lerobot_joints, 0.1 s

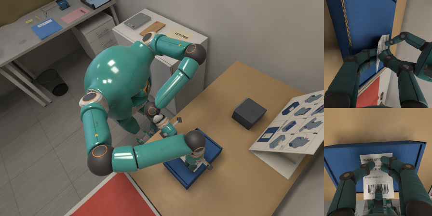R joints 129 63 -98 91 -73 78 -24, 570 -177 891, 4 0 -100, -25 -97 -1, 12, tips 0 -15 145, 12 14 146, -12 13 146. L joints 135 21 -94 106 -128 80 111, 499 -157 908, 74 -19 -64, 62 -16 77, 0, tips 0 9 145, 12 -7 145, -12 -7 146. Torso joints 373. Base. Camera 654 -380 1678, -40 39 -83, 83 54 -14
{"right_j1.pos": 129.2, "right_j2.pos": 62.9, "right_j3.pos": -98.1, "right_j4.pos": 90.7, "right_j5.pos": -73.4, "right_j6.pos": 77.7, "right_j7.pos": -23.7, "right_grip.pos": 9, "right_thumb_x.pos": 0.0, "right_thumb_y.pos": -15.4, "right_thumb_z.pos": 144.8, "right_index_x.pos": 11.5, "right_index_y.pos": 13.6, "right_index_z.pos": 146.2, "right_middle_x.pos": -11.5, "right_middle_y.pos": 13.0, "right_middle_z.pos": 145.9, "left_j1.pos": 135.4, "left_j2.pos": 20.9, "left_j3.pos": -94.5, "left_j4.pos": 106.1, "left_j5.pos": -128.4, "left_j6.pos": 79.7, "left_j7.pos": 110.6, "left_grip.pos": 0, "left_thumb_x.pos": 0.0, "left_thumb_y.pos": 9.4, "left_thumb_z.pos": 144.8, "left_index_x.pos": 11.5, "left_index_y.pos": -7.2, "left_index_z.pos": 145.4, "left_middle_x.pos": -11.5, "left_middle_y.pos": -7.5, "left_middle_z.pos": 146.3, "t1.pos": 372.6, "forward.pos": 0.0, "left.pos": 0.0, "turn_left.pos": 0.0}

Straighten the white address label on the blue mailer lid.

{"right_j1.pos": 128.7, "right_j2.pos": 62.8, "right_j3.pos": -98.2, "right_j4.pos": 90.9, "right_j5.pos": -73.6, "right_j6.pos": 77.1, "right_j7.pos": -23.7, "right_grip.pos": 11, "right_thumb_x.pos": 0.0, "right_thumb_y.pos": -15.8, "right_thumb_z.pos": 145.8, "right_index_x.pos": 11.5, "right_index_y.pos": 15.2, "right_index_z.pos": 146.4, "right_middle_x.pos": -11.5, "right_middle_y.pos": 15.3, "right_middle_z.pos": 147.0, "left_j1.pos": 135.5, "left_j2.pos": 21.0, "left_j3.pos": -94.4, "left_j4.pos": 106.0, "left_j5.pos": -128.3, "left_j6.pos": 79.7, "left_j7.pos": 110.4, "left_grip.pos": 14, "left_thumb_x.pos": 0.0, "left_thumb_y.pos": 18.2, "left_thumb_z.pos": 145.1, "left_index_x.pos": 11.5, "left_index_y.pos": -19.3, "left_index_z.pos": 145.9, "left_middle_x.pos": -11.5, "left_middle_y.pos": -19.5, "left_middle_z.pos": 145.9, "t1.pos": 372.4, "forward.pos": 0.0, "left.pos": 0.0, "turn_left.pos": 0.0}
